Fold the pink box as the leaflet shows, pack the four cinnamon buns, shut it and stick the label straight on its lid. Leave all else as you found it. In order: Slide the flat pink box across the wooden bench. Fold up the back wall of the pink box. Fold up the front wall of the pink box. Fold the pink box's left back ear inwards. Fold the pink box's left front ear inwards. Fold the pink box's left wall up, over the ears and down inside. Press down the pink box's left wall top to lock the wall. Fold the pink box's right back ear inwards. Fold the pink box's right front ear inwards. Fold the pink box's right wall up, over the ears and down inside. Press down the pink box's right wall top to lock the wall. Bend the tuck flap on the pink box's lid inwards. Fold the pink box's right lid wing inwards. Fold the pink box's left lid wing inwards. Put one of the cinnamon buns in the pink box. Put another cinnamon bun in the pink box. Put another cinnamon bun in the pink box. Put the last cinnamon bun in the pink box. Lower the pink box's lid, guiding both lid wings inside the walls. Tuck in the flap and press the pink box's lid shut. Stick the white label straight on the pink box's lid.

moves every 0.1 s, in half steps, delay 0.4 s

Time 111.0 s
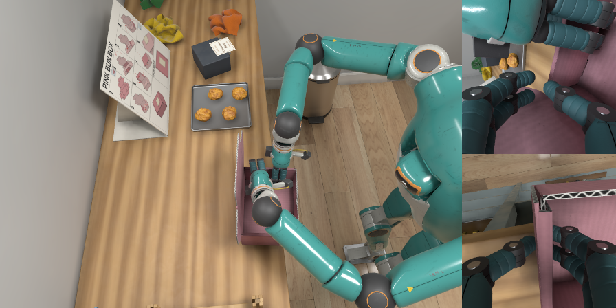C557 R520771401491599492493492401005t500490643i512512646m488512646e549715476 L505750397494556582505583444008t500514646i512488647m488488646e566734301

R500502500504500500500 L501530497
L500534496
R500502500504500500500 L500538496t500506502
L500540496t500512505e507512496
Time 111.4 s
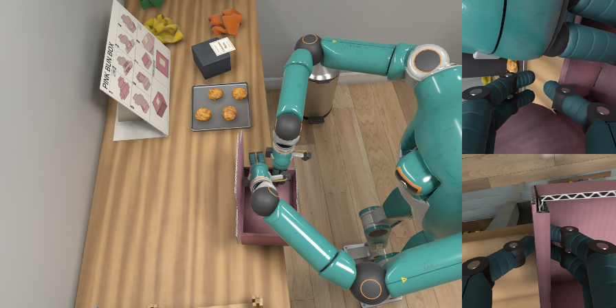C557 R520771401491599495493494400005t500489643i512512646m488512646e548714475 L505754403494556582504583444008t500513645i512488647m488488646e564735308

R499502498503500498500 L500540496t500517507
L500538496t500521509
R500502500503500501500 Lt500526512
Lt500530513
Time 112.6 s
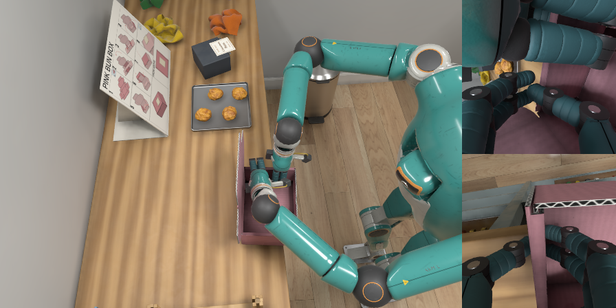C557 R520772401491600500493499400005t500490643i512512646m488512646e547714472 L505759402494555583503584445000t500497637i512488647m488488646e566738307

Ri500496499m500495498 Lt500549511
Rt500502499i500498499m500498499 L500536496
R498500501t500499500i500501500m500501500 L500528496
Rt500498500i500502500m500502500 L500512496
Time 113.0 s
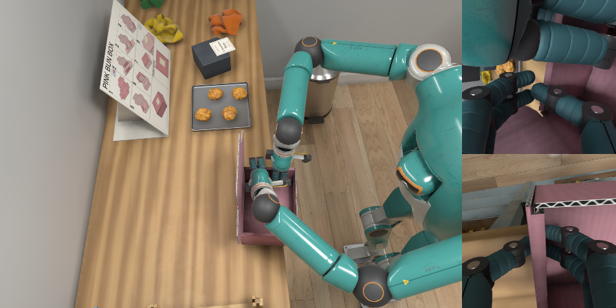C557 R520772400491600500493499400005t500490643i512512646m488512646e547714472 L505758402494555584503584446000t500501639i512488647m488488646e566738307

R497498499t500497500i500503500m500503500 L500498493
Rt500496500i500504500m500504500 L501488487495498496500
R497496499t500493501i500507500m500507500 L500484481495494496500t500538504i500498500m500498501
R497488499t500493502 L502486470494480487500t500538499i500490500m500489501
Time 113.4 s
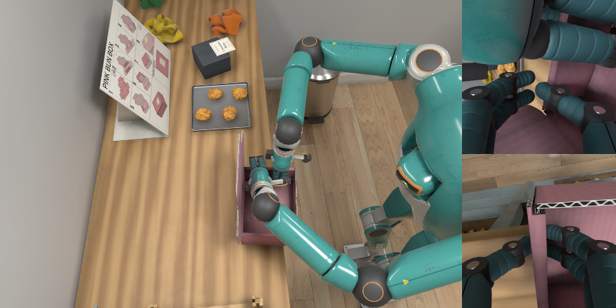C557 R520772401491600500493499400008t500489643i512513646m488513647e547714472 L505756402494555583503584445001t500506642i512488647m488488646e565737307

R497478499t500494502 L504484459493464478500t500510498i500490500m500489500
R500464500t500496501i500502500m500502500 L507482448491452472500t500481497i500492500
R500456500t500497501 L508488442491448468500t500474498
R499450503i500501500 L506490443491446468500t500480498
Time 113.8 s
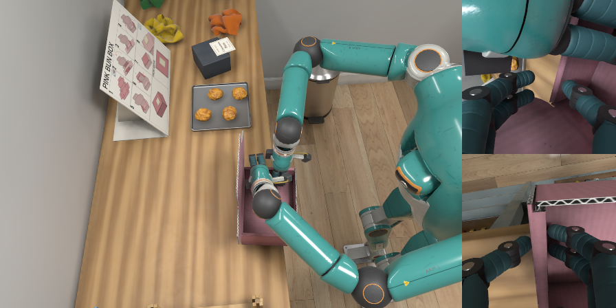C557 R520771401491600500493499400019t500483643i512519646m488519647e547714472 L505752400492557582508582443039t500543650i512487647m488487647e565734305

R500450507t500498500i500502500m500501500 L505490445489448469500t500496498i500494500m500494500e507462460
R496448517494504499500 L507492448485458474500t500509499i500486500m500486500e502458470
R492448529486508500500t500499500i500501500m500501500 L508496454480472480500t500512499i500486500m500486500
R485448543471512500500 L509502466474496489500
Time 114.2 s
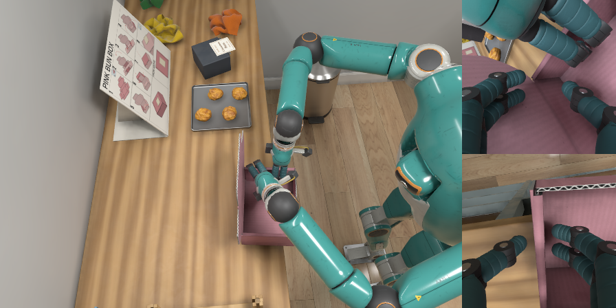C557 R520762400491600500493499400027t500478645i512521647m488522647e547710472 L506748388477565572544573448036t500531647i512478647m488477647e567730293

R477448556457518499500 L513504475467518497500
R471452562448524500500 L515508483464534504500
R470454560446526497500 L516510485461542506500t500501500
R471456547447528489500 L515510486459544507500
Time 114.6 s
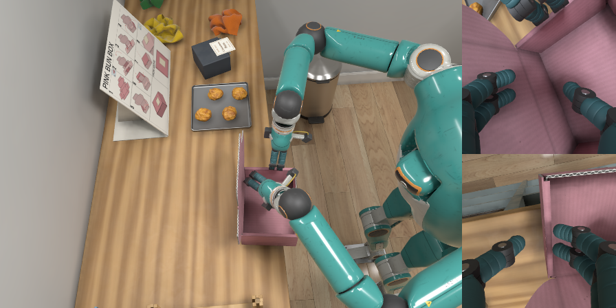C557 R519750405491599492489491401029t500476645i512523647m488522647e549705477 L507747377472578556568558454054t500536646i512465647m488465647e568722287

R471458533452530481500 L515510486460546509500
R473462520455532472500e524502523 L516510485460546509500
R475464509458534461500 L516510485459544507500
R477466505458534458500 L517512486459544507500
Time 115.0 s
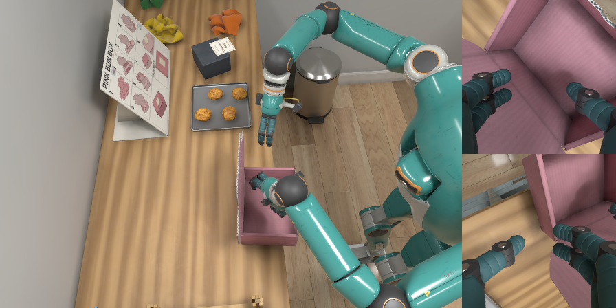C557 R512739417488590458472456415030t500476645i512523647m488523647e563704497 L510749373481590539550543425059t500539645i512463647m488462647e565715290

R478466502460532457500 L516514487462544508500
R481468503460532457500 L515524490468536506500
R479468501459532455500 L512538492477526505500e498498511
R479468501459532455500 L508556495487514501500e500514504
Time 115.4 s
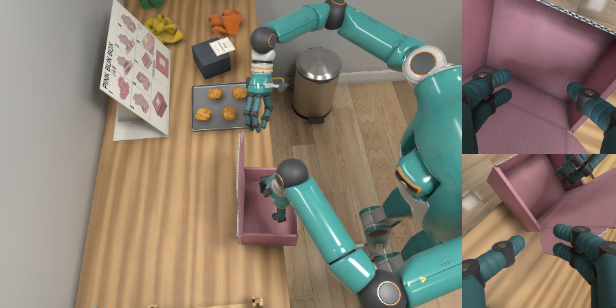C557 R507730420494574433442442443030t500476645i512523647m488523647e569704503 L514751369484597516519519404060t500539645i512463647m488462647e562708295

R479466501460532457500 L505570497
R479470501460532457500 L504572500
R479468501460532457500e516528511 L503560501501500502500
R484472501466528465500e514534507 L502540499
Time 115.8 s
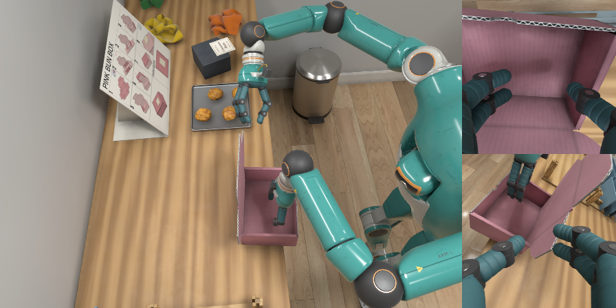C557 R502721420496551414414454477030t500476645i512523647m488523647e569708504 L517757367481598499494498400060t500539645i512463647m488462647e560706299

R490480499474520474500e512534504 L502526499500500500500
R496488500486512485500e508522502 L499510498
hold
Li500499500
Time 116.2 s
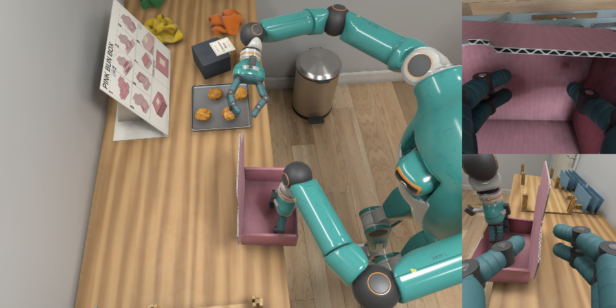C557 R498714420487527405402483508030t500476645i512523647m488523647e572713506 L517771366481598499493497400060t500539645i512463647m488462647e561713299

hold
hold
R500500500
hold
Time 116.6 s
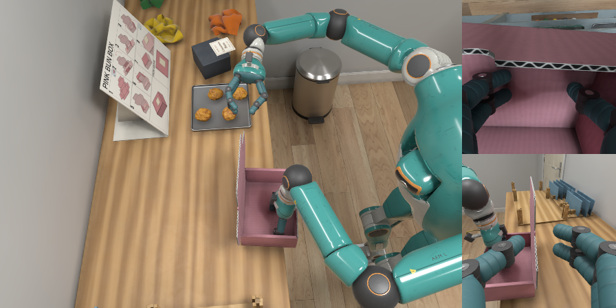C557 R497711420482520404402493517030t500476645i512523647m488523647e574718506 L517773366481598499493497400060t500539645i512463647m488462647e561714299

R502498499 Li500498500
R503498498
hold
R500500500
hold
L500504500
L500508500i500498500
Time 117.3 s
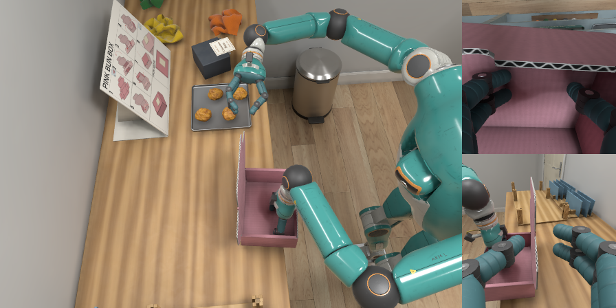C557 R497711420482520404402493517030t500476645i512523647m488523647e574717506 L517773366481598499493497400060t500539645i512463646m488462647e561714299

L500514500
L500518500i500497501
L502520499
L501520497
Li500495503
Li500494503
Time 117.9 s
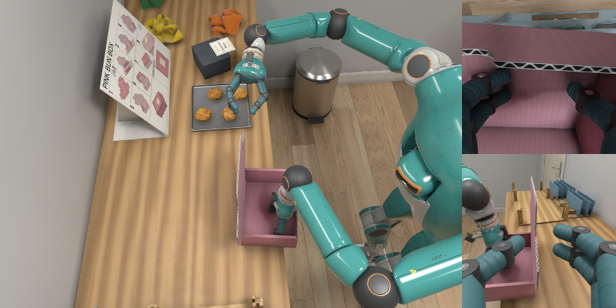C557 R497711420482520404402493517030t500476645i512523647m488523647e574717506 L517773366481598499493498400059t500539645i512463645m488462647e561714299

hold
R498500497 Li500493504
R497500481e492510491 L501522497
R497500459e482516483 L501526497i500492504
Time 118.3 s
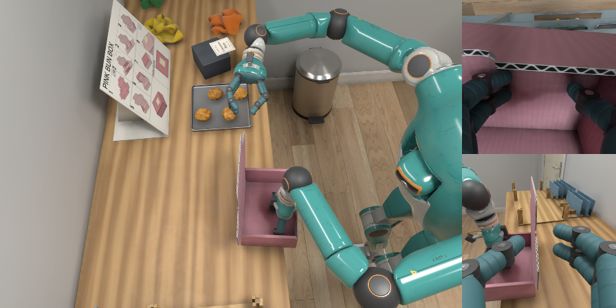C557 R497711420482520404402493517030t500476645i512523647m488523647e574717506 L517774367481598501493499400059t500539645i512464645m488462647e561715299

R495498434499502503500e476514477 Li500491504
R496500420500502504500t500504500i500495500m500495500 Li500490504
R494498421 Li500489504
R494502432501500502500t500505500i500495500m500495500 Li500488503
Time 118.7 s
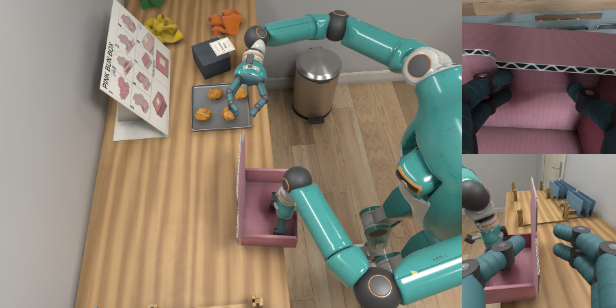C557 R497711417482520404402493517030t500476645i512523647m488523647e573718506 L517773367481598501493500400058t500539645i512465645m488462647e561715299

R496500446t500504500i500495500m500495500
R494500458501502502500t500504500i500495500m500495500 Li500487503
R498500475501500509500t500504500i500495500m500495500 Li500487503
R502502489503498515500t500504500i500495500m500495500 Li500486503
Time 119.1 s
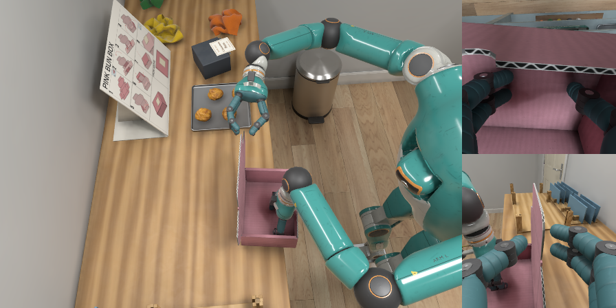C557 R497711401481520404402491517023t500479645i512519647m488519647e567721500 L517773367481598502493501400058t500539645i512465646m488462647e561715298

R505502497504498524500t500504500i500495500m500495500
R509504499506498534500t500504500i500495500m500495500 Li500485503
R516508499510496548500t500504500i500495500m500495500
R519512500513494561500t500504500i500494500m500494500e519516514 Li500484503
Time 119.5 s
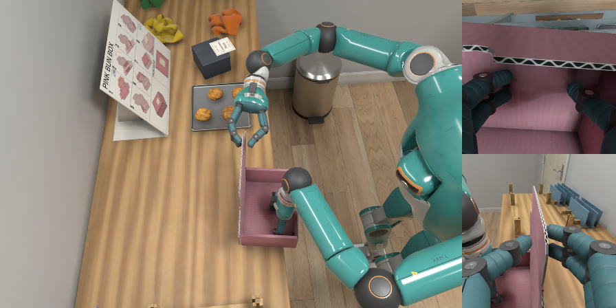C557 R497711393480520404402486517012t500484645i512514647m488513647e563721496 L517773367481598502493501400059t500539645i512464646m488462647e562715298

R518516498514494565500t500501500i500498499m500499500e518522512 Li500483503
R513518499514494565500t500513494i500487494m500491495e517528508
R509522499514494565500t500525486i500478488m500483490e517530504 Li500483503
R503524501516496566500t500530480i500470483m500479487e516532502 Li500482503
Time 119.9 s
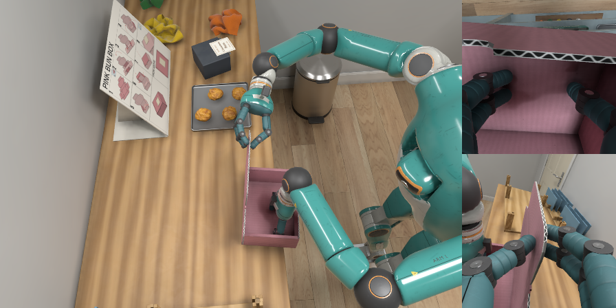C557 R500712393476519405411456513004t500488646i512510648m488508647e565723497 L517773367481598502493500400059t500539645i512464646m488462647e561715298

R498532501518496565500t500528481i500468482m500483490e513536499 Li500482503
R492538503520498564500t500528482i500467482m500482489 Li500481503
R488540503521498565500t500527483i500469484m500480489
R486540504522498564500i500472485m500479488
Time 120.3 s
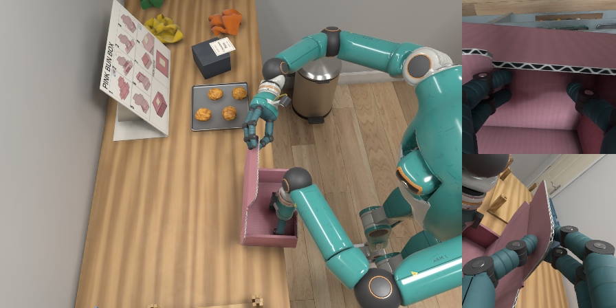C557 R504715392471515405442418504000t500491645i512513648m488501644e569729499 L517773366481598502493500400059t500539645i512464646m488462647e561715298

R483540504522500564500 Li500480502
R479538504524500563500
R476540506526500562500i500476486m500477487 Lt500502500i500479502
R473540506525500560500
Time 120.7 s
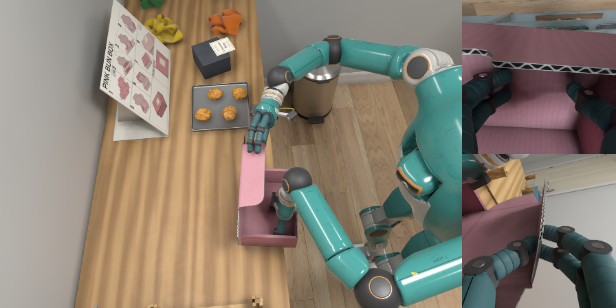C557 R503721392466512407488401491000t500492644i512508646m488504644e572736498 L517773366481598502493501400058t500538645i512464646m488462647e561715298

R470538505524502559500e506526484 Li500478502
R473536506523502550500e506520487
R480528506518502531500
Li500477501
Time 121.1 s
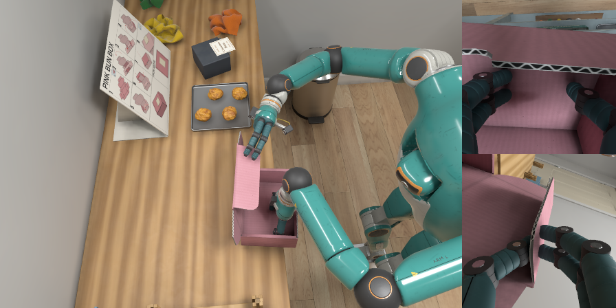C557 R500726392460509409535410475000t500491645i512507646m488504644e574744495 L517773366481598502493501400058t500539645i512464646m488462647e561715298

R496514505499500484500
R502506503491498463500t500521488i500483492m500483492
R509498503482498447500t500507497i500495498m500495498 Lt500502500i500476501
R514490503478498436500t500499500i500501500m500501500
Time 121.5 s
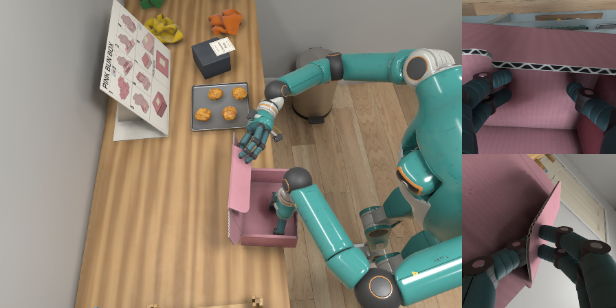C557 R496729393456506410561429465000t500491645i512507646m488504644e575749491 L517773366481598502493500400059t500539645i512464647m488462647e561715298

R516484502477498431500t500498500i500503500m500502500
R514478503479500430500t500500499i500501500m500498500e491458523 Lt500502500i500475501
R513474506479500430500t500499500i500501500m500499500e494456523
R513474516479500435500t500493500i500507500m500506500e500462522
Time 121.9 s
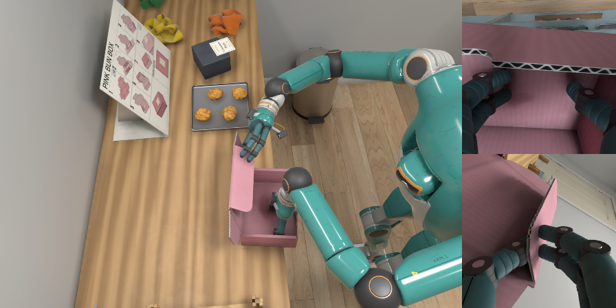C557 R498728393459508409541413473000t500490645i512507646m488505645e575747493 L517773366481598501493500400059t500539646i512463646m488462647e561715298

R508478535483500444500t500489501i500512500m500514500 Lt500502500i500474501
R507484551486500457500t500491500
R504488550489500469500m500508501
R501494538494500480500 Lt500502500
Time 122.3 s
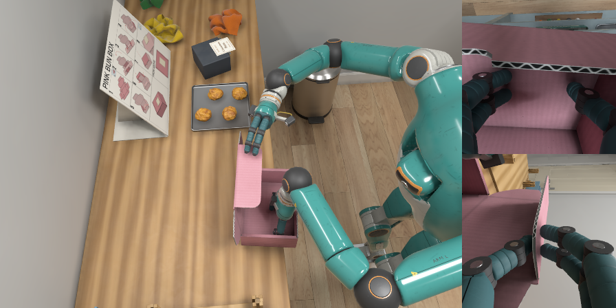C557 R501723393464512408499401487002t500489645i512509646m488508646e573740497 L517773366481598501493500400059t500539646i512463646m488462647e561715298

R497498521t500499500 Li500473500
R497502507501500497500
hold
Li500473500
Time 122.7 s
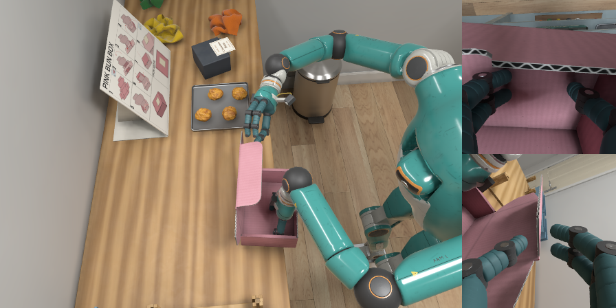C557 R504718403468514406465406498025t500479645i512520646m488520646e577735502 L517773366481598501493500400060t500539646i512463646m488462647e561715298

hold
Lt500502499
R494504502 Li500472500
R491506501
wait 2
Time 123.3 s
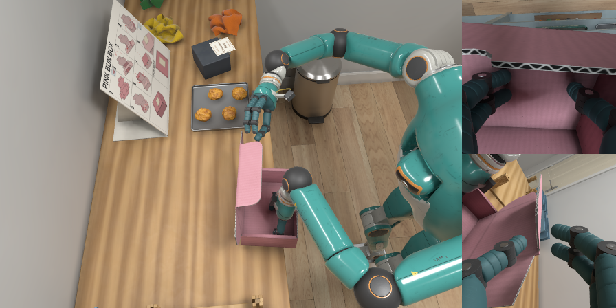C557 R504718405469515406463407498026t500478645i512521646m488521647e578734503 L517773366481598501493500400060t500539646i512463646m488462647e561715298

L502528499
hold
R497508507503498501500t500505500i500495500m500495500
R501520521512496504500 Lt500504500
R503536538527490509500t500505500m500495500
R507552555541484516500t500504500i500495500m500495500 Li500471500
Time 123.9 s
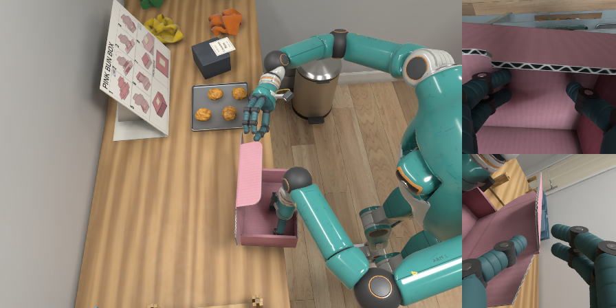C557 R503719405469515406463407498026t500478645i512521646m488521647e577735503 L517773366481598501493500400059t500538645i512463646m488462647e561715298

R504562564548482519500t500506498i500496498m500495498
R495566563547482517500t500501500i500499500m500498500e503464515
R479564552539486513500t500505498i500496499m500496499
R455560537527490509500t500499501i500501501m500500501
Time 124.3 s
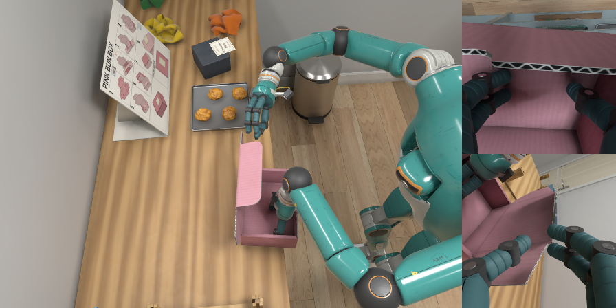C557 R504724411473526407468407483016t500483645i512516646m488516647e578733505 L517773366481598501493500400059t500539646i512463646m488462647e561715298

R435556518518494505500t500503499i500498499m500497499
R428548496t500498502i500501501m500502501
R436536475503500501500
R462524448t500498501
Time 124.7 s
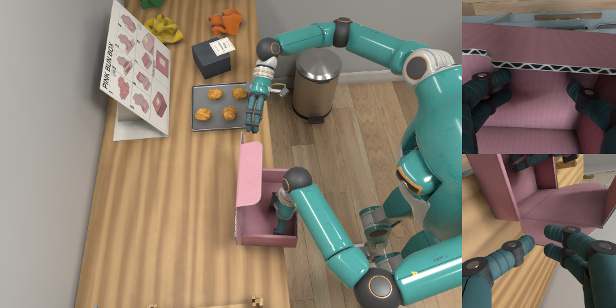C557 R502738423478551417483414452007t500488644i512513646m488512646e579727507 L517773366481598501493500400059t500539646i512463646m488462647e561715298

R491512439m500501500 Li500470499
R519506459
R540504484
R554502491e533494536
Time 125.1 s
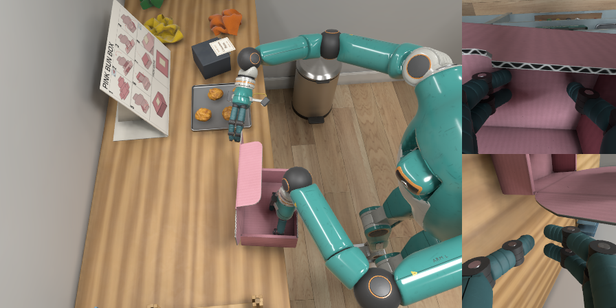C557 R489747421479555419486416447010t500486646i512513646m488513647e569731498 L517773366481598501493500400059t500539646i512463646m488462647e561715298

R559502481i500499500
R550502460499502498500 Li500471500
R536504441499508498500
R514504429498518501500 Li500475500
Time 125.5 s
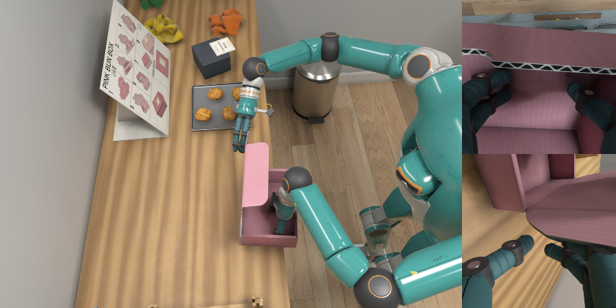C557 R495748413478555419486416447010t500486646i512514647m488513647e569732497 L517773366481598501493499400060t500539646i512463646m488462647e561715299

R495502429497524502500i500504502 Li500475501
R478500436496524500500i500505502 Li500476501
R470500450497518499500i500506502m500506503 Lt500498500i500493502m500501500
R475502473i500502500m500509504 Lt500493499i500504501m500505499
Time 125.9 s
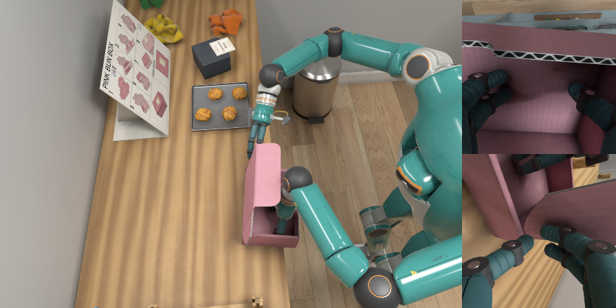C557 R504748404474555420483416448008t500486646i512509645m488513647e573731501 L517773367481598501493499400062t500540646i512460645m488462647e561715298

R491502494500500500500i500500499m500510504 Lt500488498i500510500m500509499
R515500512500492500500m500509503 Lt500501500i500503501m500498500
R532500531502484499500i500499500m500508503
R540502555503478498500 L503526493i500501503
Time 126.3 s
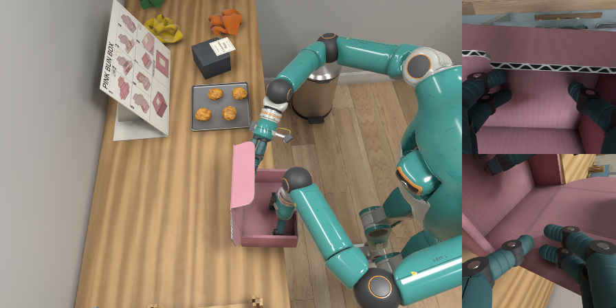C557 R500748393462553424476415453008t500486646i512514647m488508645e568733496 L517773366481598501493500400062t500540645i512459646m488463647e561715298

R534502566502476499500 L503528493
R520502561502480499500m500499500 L503530493
R507502543502486499500m500496498 Li500501504
R499502520
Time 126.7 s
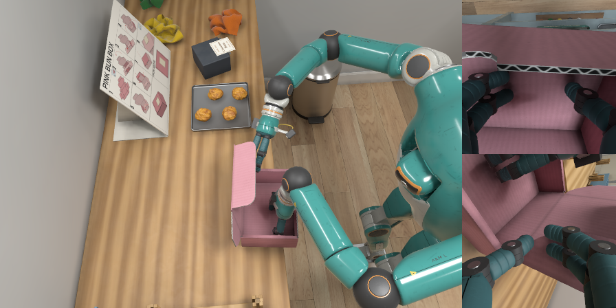C557 R505748398469554422479416450012t500486646i512513646m488516648e570732498 L517774367481598502493501400059t500538645i512461644m488463646e561716299

R498502504m500497499
Li500500504
Rm500499500 Li500500504
Rt500498500i500502500m500502500 L502530492t500497500i500503503m500502500
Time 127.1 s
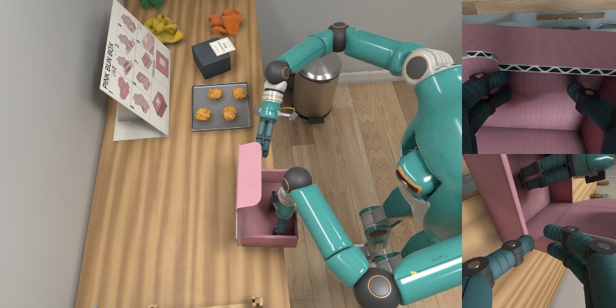C557 R509748408478555419485416447012t500486646i512513647m488516648e577730505 L517774367481598502493501400060t500539645i512462645m488462646e561716298

R506500498510498501500t500489500i500511500m500510500 L503514491492500498500t500490500i500510501m500510500
R520498494524494501500t500481500i500519500m500519500 L503492491495500496500t500493500i500505501m500505500
R536494486539488501500t500476500i500525500m500525500 L503456491500502493500t500482496i500517498m500514498
R549492480550484501500t500480500i500521500m500521500 L500416493506502491500t500474492i500523495m500520495
R546494468557486499500 L500406481516502492500t500473490i500524493m500523494
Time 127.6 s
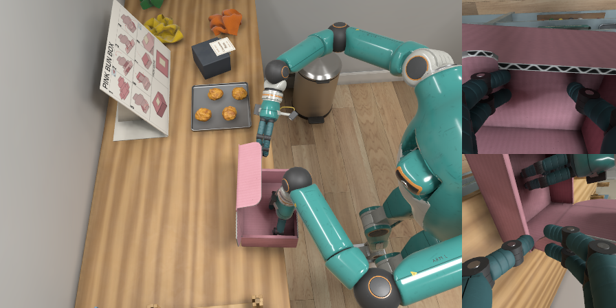C557 R510748409479555419486416447011t500485646i512513647m488514647e577730505 L517774367481598503493502400060t500539645i512462646m488462646e561716298

R533500452557490496500 L497418462526502493500t500504504i500499502m500499502
R514506426556494495500 L491438432539502494500t500508507i500497504m500500504
R497508407554498496500 L488452408551500498500t500507506i500497504m500497504
R486512397550500501500 L480462399557496499500t500499502m500502501e576524393
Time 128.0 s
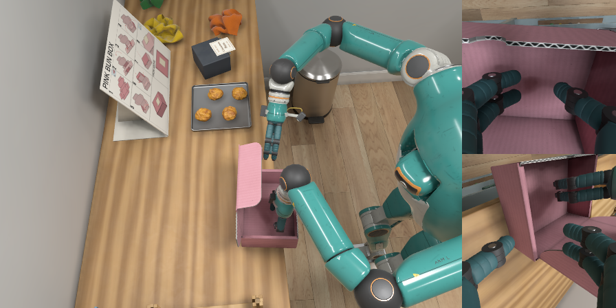C557 R515748407483571431490430430052t500465646i512534647m488534647e571721503 L518767366485599504493503400034t500524644i512473646m488473645e561711297

R481518400547502506500 L470466403557490499500t500497500i500504500m500504500
R480532418537502509500 L457470411557484496500t500494498i500504499m500505499
R481546438528502510500 L446476421556478495500t500483492i500513495m500514495
R488562463515502509500 L436486434551476493500t500499500i500501500m500501500
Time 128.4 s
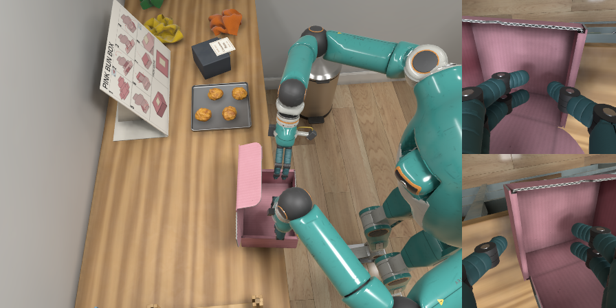C557 R521748393489595470494469405069t500456646i512543647m488543647e550714479 L516749353490594532492531405018t500517645i512482646m488483646e570710279

R496574483 L429498449542478494500t500495498i500505498m500505498
R502576496500500500500e505534497 L418518470528484496500t500509504i500496502m500495502
R502566499500500500500e504528500 L410532489516492499500t500506503i500497502m500496502
R502548499 L420536502507496500500
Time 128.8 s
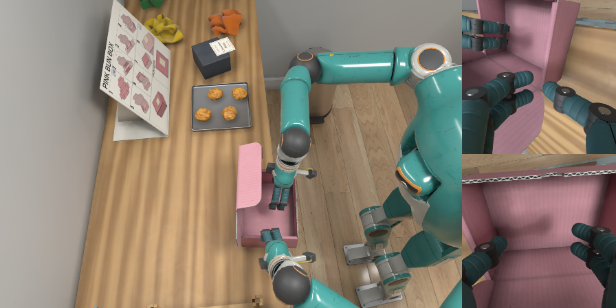C557 R517753377484599496494495400069t500456646i512543647m488543647e541710449 L509742336487576563501564423009t500512644i512486646m488487646e582717266

R503532501 L439536506
R502512499 L466520506
hold
hold
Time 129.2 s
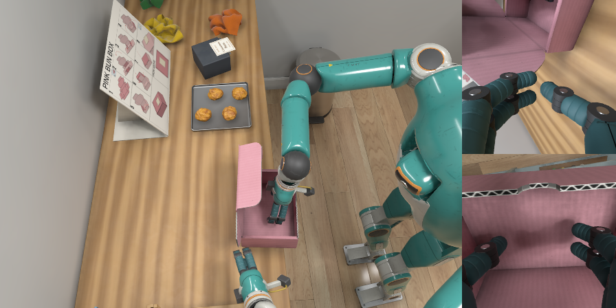C557 R516769373481598502493500400069t500456646i512543647m488543647e542716446 L490742327480556580513583446006t500512644i512489646m488489646e576721275

R500502500
hold
hold
R501502502
